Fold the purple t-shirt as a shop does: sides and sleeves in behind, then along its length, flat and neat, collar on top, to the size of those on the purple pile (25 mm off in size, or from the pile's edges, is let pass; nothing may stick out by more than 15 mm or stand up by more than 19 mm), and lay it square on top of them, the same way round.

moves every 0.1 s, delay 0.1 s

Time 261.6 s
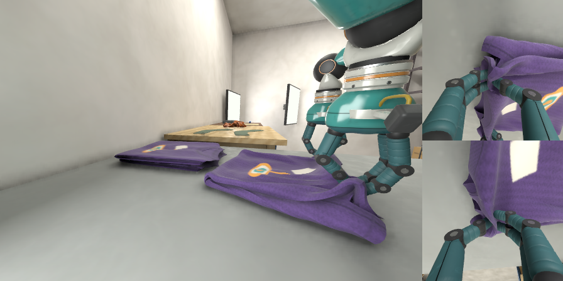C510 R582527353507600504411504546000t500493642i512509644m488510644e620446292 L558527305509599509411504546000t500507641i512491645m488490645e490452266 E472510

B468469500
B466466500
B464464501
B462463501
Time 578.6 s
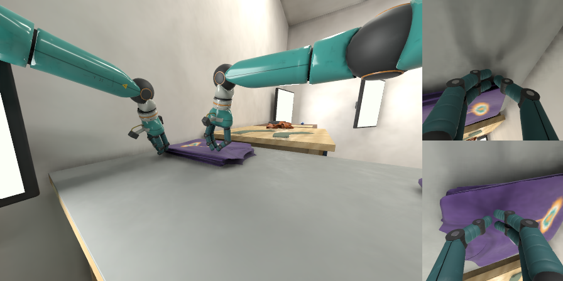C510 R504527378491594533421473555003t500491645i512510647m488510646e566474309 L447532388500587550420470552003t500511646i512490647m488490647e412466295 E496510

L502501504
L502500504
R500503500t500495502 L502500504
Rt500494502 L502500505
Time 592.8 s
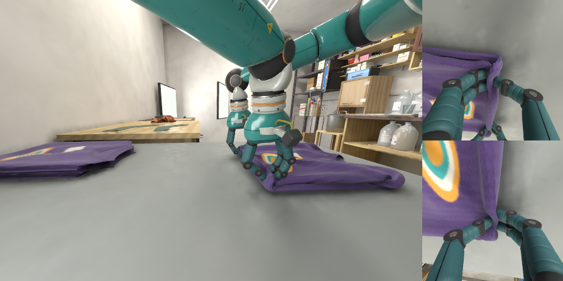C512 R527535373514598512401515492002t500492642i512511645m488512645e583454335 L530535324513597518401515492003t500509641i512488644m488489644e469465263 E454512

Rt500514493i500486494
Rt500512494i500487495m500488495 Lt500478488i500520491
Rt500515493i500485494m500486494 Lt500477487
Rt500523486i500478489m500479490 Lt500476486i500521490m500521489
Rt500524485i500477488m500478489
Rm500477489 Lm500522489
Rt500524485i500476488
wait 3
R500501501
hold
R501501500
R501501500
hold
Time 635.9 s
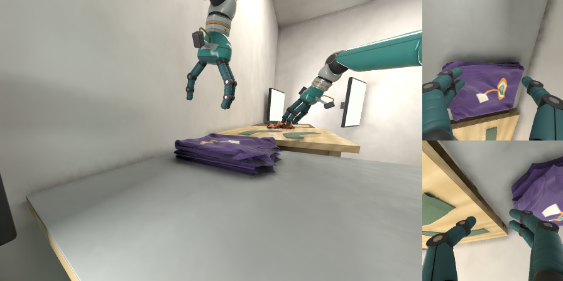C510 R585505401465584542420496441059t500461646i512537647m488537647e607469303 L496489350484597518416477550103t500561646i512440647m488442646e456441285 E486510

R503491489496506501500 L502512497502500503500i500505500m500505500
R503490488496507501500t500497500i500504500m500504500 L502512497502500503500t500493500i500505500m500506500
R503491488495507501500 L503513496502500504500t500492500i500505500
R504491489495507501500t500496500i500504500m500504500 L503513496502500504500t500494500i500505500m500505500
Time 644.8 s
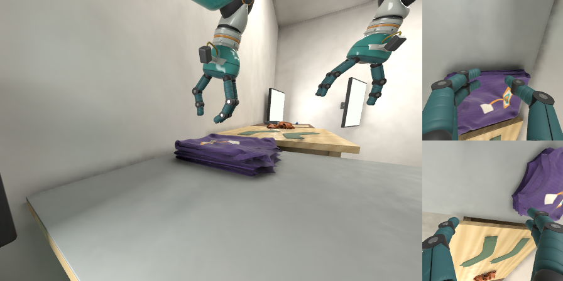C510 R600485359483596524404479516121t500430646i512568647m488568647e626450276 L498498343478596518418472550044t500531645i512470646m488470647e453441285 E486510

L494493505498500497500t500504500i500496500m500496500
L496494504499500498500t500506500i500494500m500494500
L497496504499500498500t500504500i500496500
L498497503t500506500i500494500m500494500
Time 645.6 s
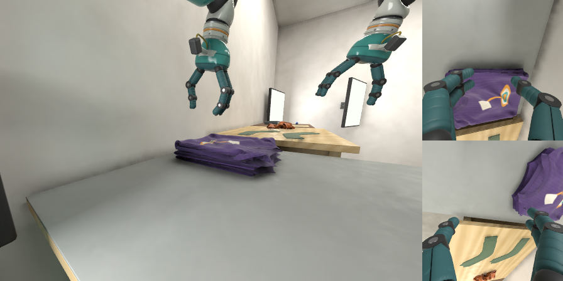C510 R600485359483596524404479516121t500430646i512568647m488568647e626450276 L495493346484598514416480551065t500542645i512459646m488460647e451441286 E486510

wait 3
L500499499t500503500i500497500m500497500
L501499499t500504500i500496500m500496500
L503497498t500505500i500495500m500495500
L504496497499499500500
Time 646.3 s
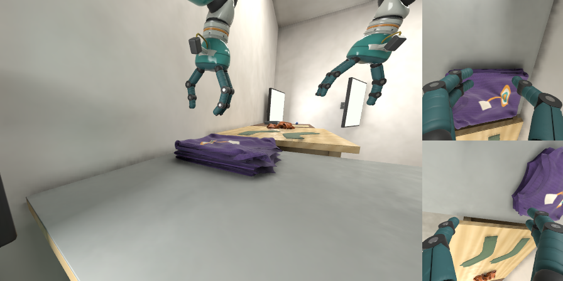C510 R600485359483596524404479516121t500430646i512568647m488568647e626450276 L495493345484598514416479551071t500545645i512457646m488457647e451441286 E486510

L506495496t500505500i500495500m500495500
L507494496498500500500
L508492495t500506500i500494500m500494500
L508491494499500500500t500503500i500497500m500497500
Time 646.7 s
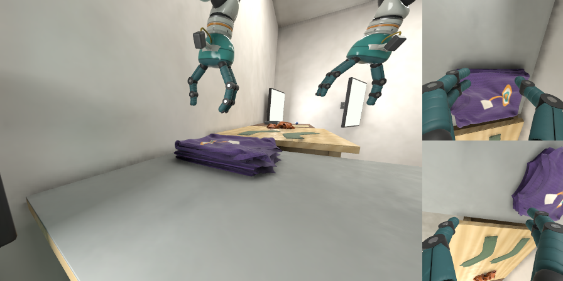C510 R600485359483596524404479516121t500430646i512568647m488568647e626450276 L498491344484598512416480551080t500549645i512452647m488453647e454441285 E486510

L509492494498500500500t500506500i500494500m500494500
L509492494t500502500i500497500m500497500
L508492495498500500500t500506500i500494500m500493500
L508491494t500502500i500498500m500498500
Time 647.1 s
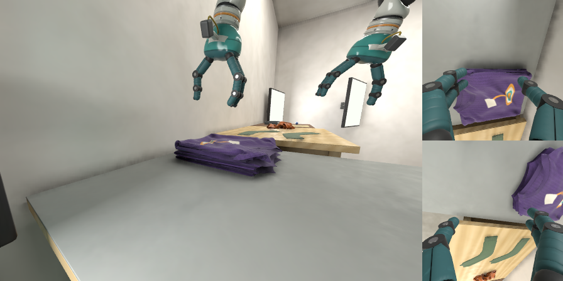C510 R600485359483596524404479516121t500430646i512568647m488568647e626450276 L502487341484598510416482551090t500554646i512447647m488447647e458439284 E486510

L509492494498500499500t500507500i500494500m500494500
L508491494t500502500i500498500m500498500
L508492495498500500500t500507500i500493500m500493500
L509492495t500502500i500497500m500497500
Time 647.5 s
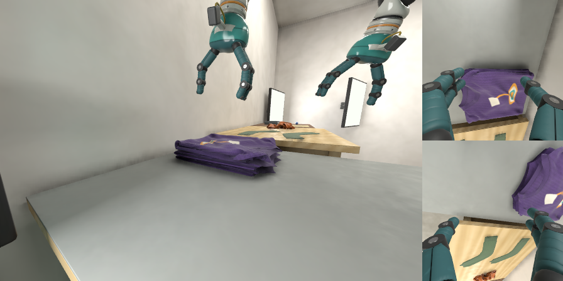C510 R600485359483596524404479516121t500430646i512568647m488568647e626450276 L505484339485599507416483551100t500559646i512442647m488442647e461438283 E486510

L509492494498499500500t500507500i500493500m500493500
L508492494t500502500i500498500m500498500
L507492495499500500500t500507500i500493500m500493500
L507493495499500500500t500502500i500497500m500497500
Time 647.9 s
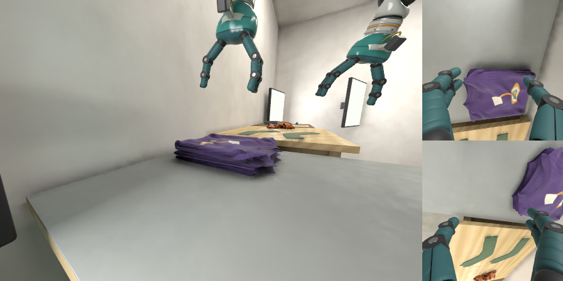C510 R600485359483596524404479516121t500430646i512568647m488568647e626450276 L509480336485599505415485551111t500565646i512436647m488436647e467437281 E486510

L506494496499500500500t500507500i500493500m500493500
L505495497499500500500t500503500i500498500m500498500
L503497498t500507500i500494500m500494500
L502499499t500504500
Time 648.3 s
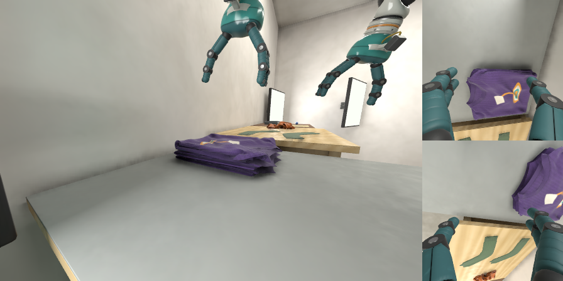C510 R600485359483596524404479516121t500430646i512568647m488568647e626450276 L511478335485599504416485552124t500571646i512430647m488430647e470437280 E486510

hold
hold
hold
hold
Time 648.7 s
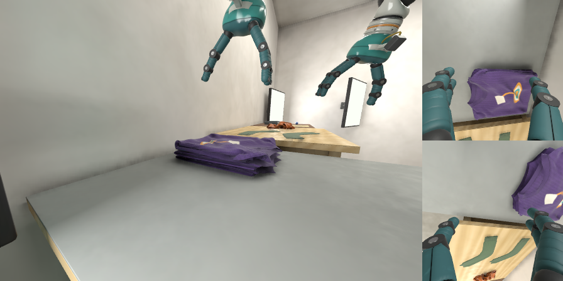C510 R600485359483596524404479516121t500430646i512568647m488568647e626450276 L512477334485599503416486552126t500575646i512426647m488426647e471437279 E486510

hold
hold
hold
hold
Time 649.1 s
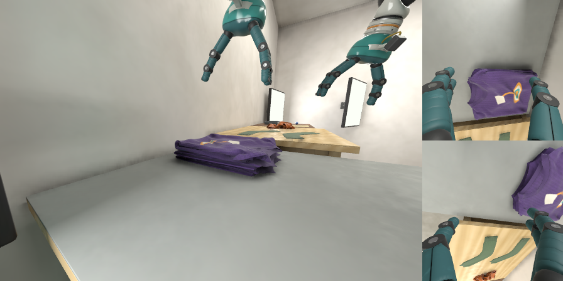C510 R600485359483596524404479516121t500430646i512568647m488568647e626450276 L512477334485599503416486552126t500575646i512426647m488426647e471437279 E486510

hold
hold
hold
hold
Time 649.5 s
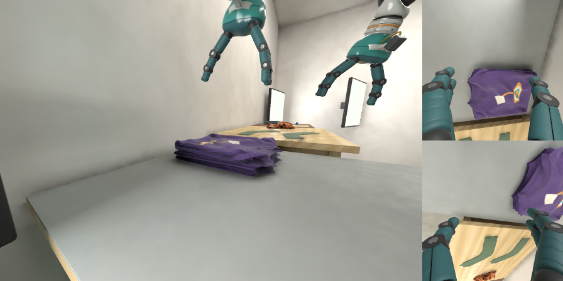C510 R600485359483596524404479516121t500430646i512568647m488568647e626450276 L512477334485599503416486552126t500575646i512426647m488426647e471437279 E486510

done
